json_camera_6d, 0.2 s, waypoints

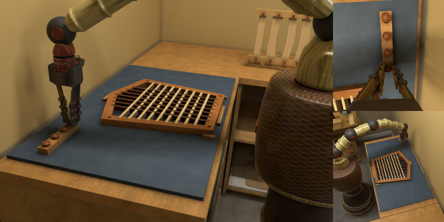R -312 20 1051, -4 90 43, -96 -15 23, 21. Base. Camera 537, 4 -90 -42
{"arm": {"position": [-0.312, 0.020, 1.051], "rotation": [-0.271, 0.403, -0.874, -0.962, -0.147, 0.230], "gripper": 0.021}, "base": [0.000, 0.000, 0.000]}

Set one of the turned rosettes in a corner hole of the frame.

{"arm": {"position": [-0.301, -0.006, 1.043], "rotation": [-0.271, 0.403, -0.874, -0.962, -0.147, 0.231], "gripper": 0.000}, "base": [0.000, 0.000, 0.000]}
